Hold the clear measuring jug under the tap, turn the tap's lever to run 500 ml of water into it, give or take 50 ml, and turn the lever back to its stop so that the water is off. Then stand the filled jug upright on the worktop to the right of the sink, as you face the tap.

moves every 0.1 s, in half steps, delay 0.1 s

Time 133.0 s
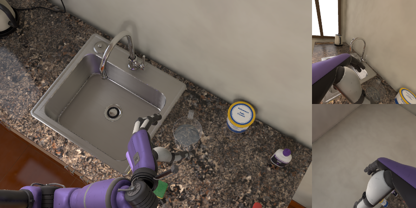C567 R509784234472496596593476526168t526481716i537682718m507683719r478684713l451681680e446874075 L506880370556569545562500422150t526506718i542330720m511331719r483430615l462432604e386898311

done
